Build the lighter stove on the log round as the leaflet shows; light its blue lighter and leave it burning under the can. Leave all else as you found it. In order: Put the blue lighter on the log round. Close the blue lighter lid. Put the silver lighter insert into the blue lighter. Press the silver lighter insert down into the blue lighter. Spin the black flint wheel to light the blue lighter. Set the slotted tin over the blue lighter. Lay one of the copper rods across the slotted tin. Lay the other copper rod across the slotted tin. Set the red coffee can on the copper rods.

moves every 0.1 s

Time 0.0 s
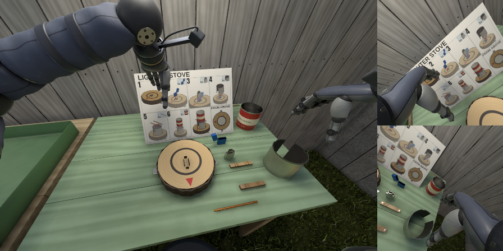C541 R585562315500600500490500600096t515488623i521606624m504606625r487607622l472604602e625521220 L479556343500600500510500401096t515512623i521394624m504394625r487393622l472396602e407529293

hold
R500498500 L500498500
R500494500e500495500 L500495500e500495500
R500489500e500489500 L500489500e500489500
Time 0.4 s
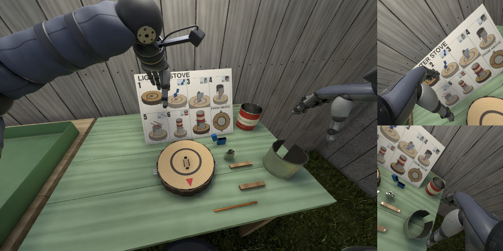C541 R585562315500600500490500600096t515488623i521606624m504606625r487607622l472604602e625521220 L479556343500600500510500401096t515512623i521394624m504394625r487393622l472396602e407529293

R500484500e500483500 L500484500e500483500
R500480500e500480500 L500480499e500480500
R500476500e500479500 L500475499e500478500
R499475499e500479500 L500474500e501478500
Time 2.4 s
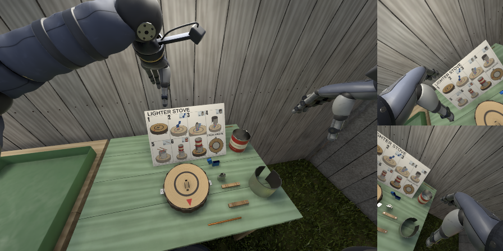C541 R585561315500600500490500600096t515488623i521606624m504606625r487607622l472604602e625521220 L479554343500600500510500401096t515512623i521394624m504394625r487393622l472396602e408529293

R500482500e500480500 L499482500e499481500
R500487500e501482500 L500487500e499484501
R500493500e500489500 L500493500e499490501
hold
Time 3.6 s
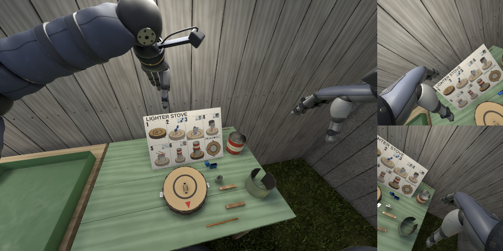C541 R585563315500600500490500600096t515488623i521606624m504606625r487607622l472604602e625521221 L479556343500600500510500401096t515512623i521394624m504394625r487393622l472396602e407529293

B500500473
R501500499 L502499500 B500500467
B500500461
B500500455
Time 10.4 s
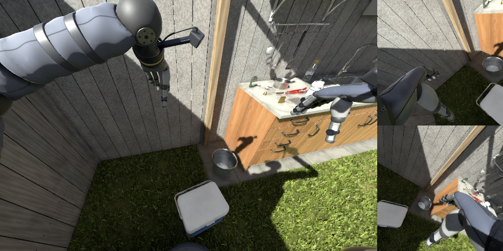C541 R585563316500600500490500600096t515488623i521606624m504606625r487607622l472604602e625521218 L479556343500600500510500401096t515512623i521394624m504394625r487393622l472396602e408529295

B500500548
R499500501 B500500553
B500500558
L499500500 B500500562
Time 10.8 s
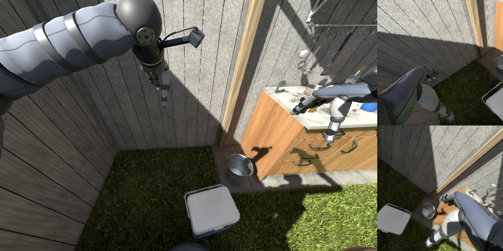C541 R584563316500600500490500600096t515488623i521606624m504606625r487607622l472604602e625521218 L479556343500600500510500401096t515512623i521394624m504394625r487393622l472396602e409529295

B500500566
B500500570
L499500499 B500500573
B500500576
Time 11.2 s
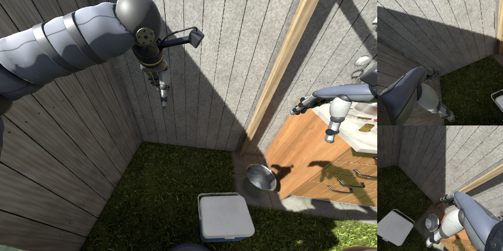C541 R584563316500600500490500600096t515488623i521606624m504606625r487607622l472604602e625521221 L479556343500600500510500401096t515512623i521394624m504394625r487393622l472396602e407529293

L499500500 B500500579
B500500581
B500500583
B500500585
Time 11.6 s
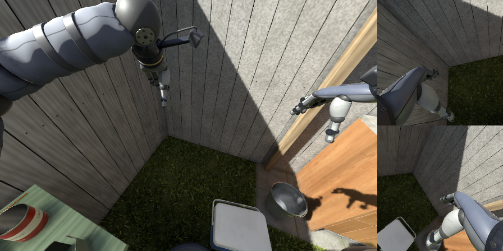C541 R584563316500600500490500600096t515488623i521606624m504606625r487607622l472604602e625521216 L478556343500600500510500401096t515512623i521394624m504394625r487393622l472396602e409529296

R499499500 B500500586
B500500586
B500500586
R500500499 B500500586
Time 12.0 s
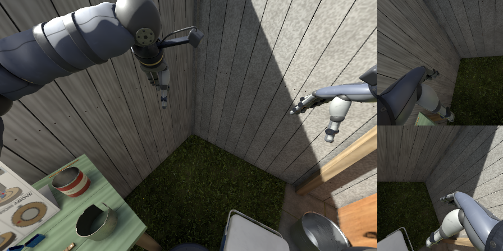C541 R584562316500600500490500600096t515488623i521606624m504606625r487607622l472604602e625521217 L478556343500600500510500401096t515512623i521394624m504394625r487393622l472396602e409529296

B500500585
B500500583
B500500582
B500500580
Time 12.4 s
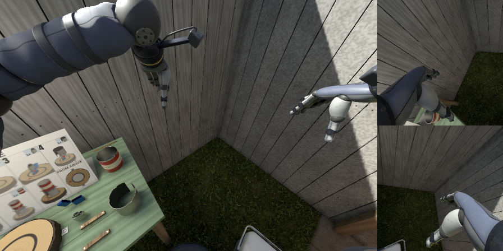C541 R584562316500600500490500600096t515488623i521606624m504606625r487607622l472604602e625521217 L478556343500600500510500401096t515512623i521394624m504394625r487393622l472396602e409529296

B500500578
B500500575
B500500571
B500500567
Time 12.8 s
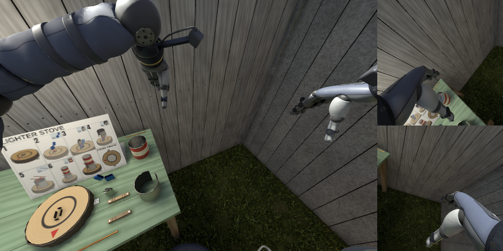C541 R584562316500600500490500600096t515488623i521606624m504606625r487607622l472604602e625521217 L479556343500600500510500401096t515512623i521394624m504394625r487393622l472396602e409529295

B500500564
B500500560
B500500555
B500500550
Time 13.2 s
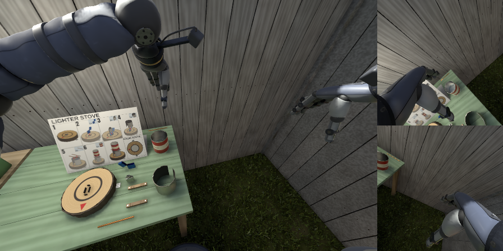C541 R584562316500600500490500600096t515488623i521606624m504606625r487607622l472604602e625521218 L479556343500600500510500401096t515512623i521394624m504394625r487393622l472396602e408529295

R501500499 L501500500 B500500545
B500500539
B500500534
B500500528
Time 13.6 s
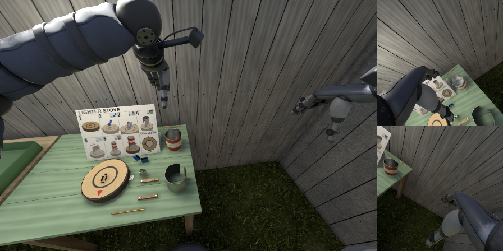C541 R585563316500600500490500600096t515488623i521606624m504606625r487607622l472604602e625521219 L479556343500600500510500401096t515512623i521394624m504394625r487393622l472396602e408529294

B500500522
B500500516
R501500499 L502499500 B500500511
hold
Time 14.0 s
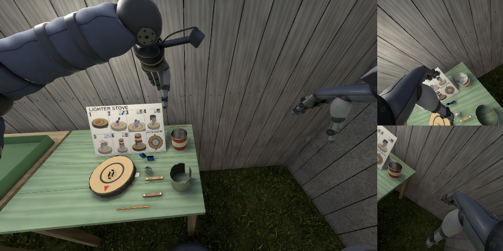C541 R585562315500600500490500600096t515488623i521606624m504606625r487607622l472604602e625521220 L479556344500600500510500401096t515512623i521394624m504394625r487393622l472396602e407529294

hold
L500500499
hold
hold
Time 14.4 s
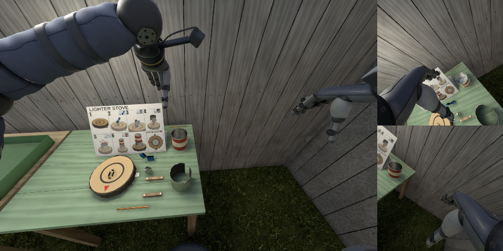C541 R585563315500600500490500600096t515488623i521606624m504606625r487607622l472604602e625521220 L479556343500600500510500401096t515512623i521394624m504394625r487393622l472396602e407529293

hold
Lr500501500
Li501500500m501500500r500518501l500506503
Li502500500r501548490l503533506
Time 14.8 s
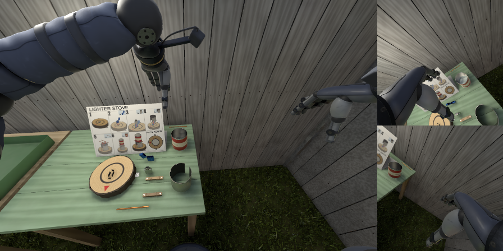C541 R585563315500600500490500600096t515488623i521606624m504606625r487607622l472604602e625521220 L479556343500600500510500401096t515512623i522394624m504394625r488404623l472399604e407529293

Lm502500500r502563461l507560489
Li502500500r502546449l507558460
Lr501520459l502531455
Ll501506468
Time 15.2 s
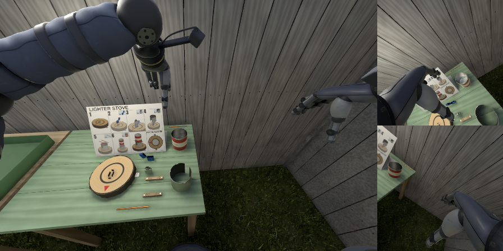C541 R585563315500600500490500600096t515488623i521606624m504606625r487607622l472604602e625521220 L479556343500600500510500401096t515512623i524395624m506394625r489460572l478462567e407529293

Lr501500496l501499491
Lt500497501i500506501m500503500r501499495l501500496
L498505501t500489501i500515501m500512500
L495512501t500489501i500514501m500512500
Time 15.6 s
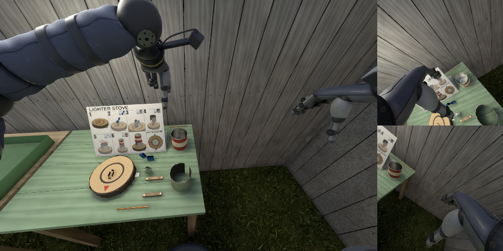C541 R585563315500600500490500600096t515488623i521606624m504606625r487607622l472604602e625521220 L478557344500600500510500401087t515506625i524405626m506401625r490460567l479461560e407530293

L490523503500500501500t500487500i500511500m500512500l500500499
L486533505500500502500t500489500i500511500m500512500
L482542507500500502500t500487500i500511500m500512500
L480548507500500502500t500486500i500511500m500512500
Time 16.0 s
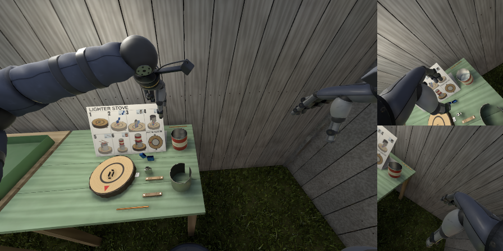C541 R585563315500600500490500600096t515488623i521606624m504606625r487607622l472604602e625521220 L473570346498600500510500401062t515493624i524417626m506414625r490460566l479461560e401537293

L480550507500500502500t500488500i500512500m500512500e483523496
L480550507499500503500t500490500i500505500m500512500e483522495
L479550507t500492500i500506500m500505500e485523495
L479550507500501502500t500498500m500505500
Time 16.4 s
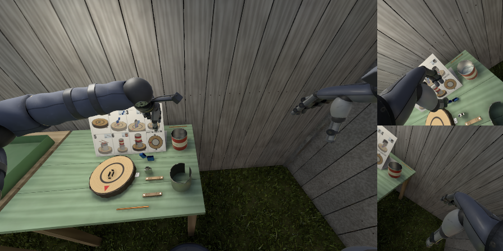C541 R585563315500600500490500600096t515488623i521606624m504606625r487607622l472604602e625521220 L463595349494600499510500400036t515479624i524428626m506427625r490460566l479461560e394548292

L479550507500501503500t500497500
L480550507500500503500t500497499i500503499m500504499
L480550507t500498500i500501500m500501500
L480550507500500502500e492521494
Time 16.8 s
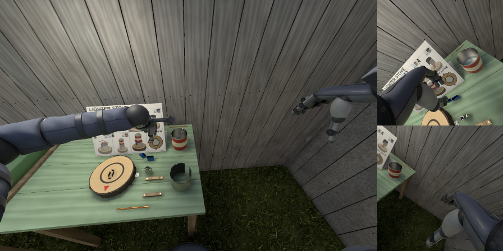C541 R585562315500600500490500600096t515488623i521606624m504606625r487607622l472604602e625521220 L455614352491600499509500400031t515476624i524431625m506431625r490460566l479461560e390559289

L479549507500500503500i500499500e494518495
L479548508e495520495
L482544507501500502500
L485538505
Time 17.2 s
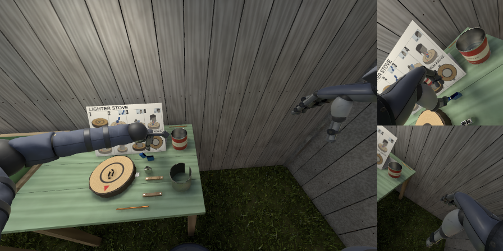C541 R585562315500600500490500600096t515488623i521606624m504606625r487607622l472604602e625521220 L446636355487599499509500400032t515477624i524430625m506430625r490460566l479461560e388567287

L489527503500500501500
L493516502500500501500
L497507501
hold
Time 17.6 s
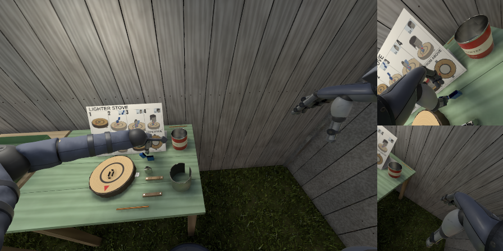C541 R585562315500600500490500600096t515488623i521606624m504606625r487607622l472604602e625521220 L443643356486599499509500400032t515477624i524430625m506430625r490460566l479461560e388571287

L500500500
hold
hold
L500505499
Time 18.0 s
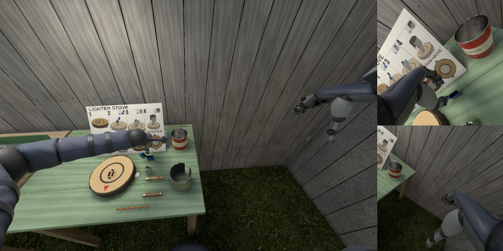C541 R585562315500600500490500600096t515488623i521606624m504606625r487607622l472604602e625521220 L443643356486599499509500400032t515477624i524430625m506430625r490460566l479461560e388571287

L499512499
L499519498
L499522498e504509501
L500522499e505508502
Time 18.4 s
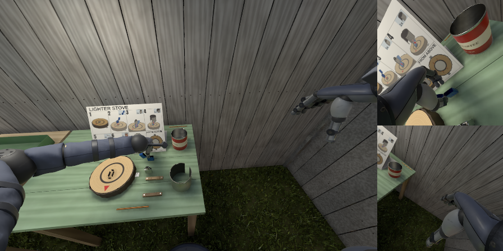C541 R585563315500600500490500600096t515488623i521606624m504606625r487607622l472604602e625521220 L443652355486599498509500400032t515477624i524430625m506430625r490460566l479461560e389575287

L500519500
L500518499
L499516500
L500512500
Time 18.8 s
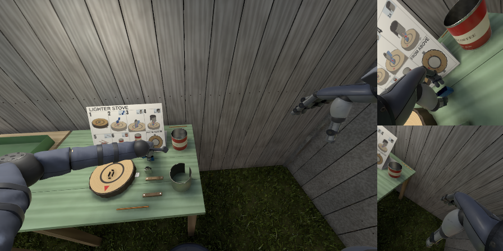C541 R585563315500600500490500600096t515488623i521606624m504606625r487607622l472604602e625521220 L443658355486599499509500400032t515477624i524430625m506430625r490460566l479461560e390579287

L500509500
L500504500
hold
hold
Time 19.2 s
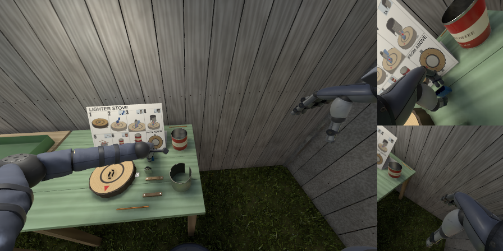C541 R585563315500600500490500600096t515488623i521606624m504606625r487607622l472604602e625521220 L443661355486599499509500400032t515477624i524430625m506430625r490460566l479461560e391581287

Lt500495500i500503500m500504500
Li500504500m500505500
Lt500495500i500504500m500505500
Lt500495500i500504500m500505500
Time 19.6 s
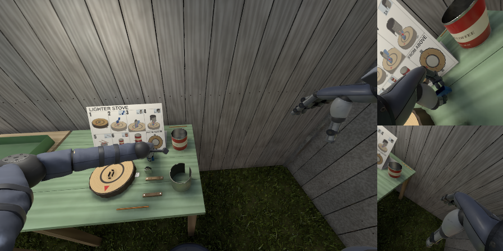C541 R585563315500600500490500600096t515488623i521606624m504606625r487607622l472604602e625521220 L443661355486599499509500400023t515472624i524433625m506434625r490460566l479461560e391581287

Lt500496500i500504500m500505500
Lt500496500i500504500m500505500
Lt500496500i500504500m500505500
Lt500496500i500504500m500505500
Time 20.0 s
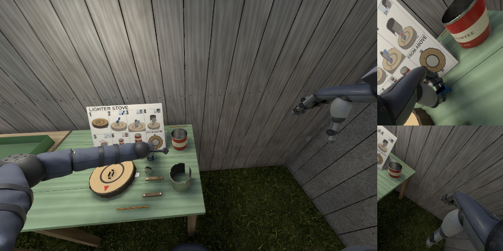C541 R585563315500600500490500600096t515488623i521606624m504606625r487607622l472604602e625521220 L443661355486599499509500400012t516467625i524439625m506441626r490460566l479461560e391581287

Lt499495500i500505500m500505500
Lt499500500i500505500m500500499
Lt500498499i500501500m500502499
Lt501491497i499502499m500505498r500500499l500500499
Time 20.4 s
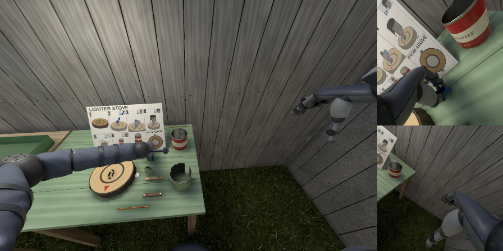C541 R585563315500600500490500600096t515488623i521606624m504606625r487607622l472604602e625521220 L443660355486599499509500400011t515467625i524441626m506442626r490460566l479461560e391581287

Lt502484495i499504498m500508497r500500497l501500497
Lt502481493i498507497m500509496
Lr500500497
Lt501483494i499508497m499509496r500500497l501500497
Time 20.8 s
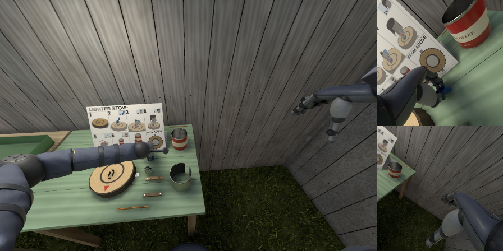C541 R585563315500600500490500600096t515488623i521606624m504606625r487607622l472604602e625521220 L443661355486599499509500400008t516465624i523441625m507443626r491460563l479461557e391581287

hold
Lr500500497
Lr499500497l500500498
hold
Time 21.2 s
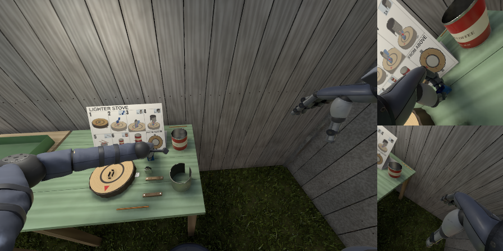C541 R585563315500600500490500600096t515488623i521606624m504606625r487607622l472604602e625521220 L443661355486599499509500400008t516465624i524441625m506443626r490460559l479461554e391581287

L500498500r500499497l500499498
L500494500
L499485500
L499475499500501500500r499499499l500499499e494485499
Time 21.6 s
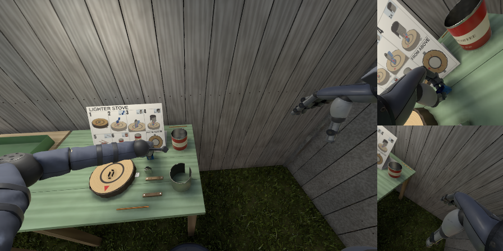C541 R585563315500600500490500600096t515488623i521606624m504606625r487607622l472604602e625521220 L443658355486599499509500400008t516465624i524441625m506443626r491459557l479460552e390579287

L496466497500504500500e488479495
L493462494500508500500e483477490
L487467490500514500500r500499499l500499499e476478481
L481475487500520500500
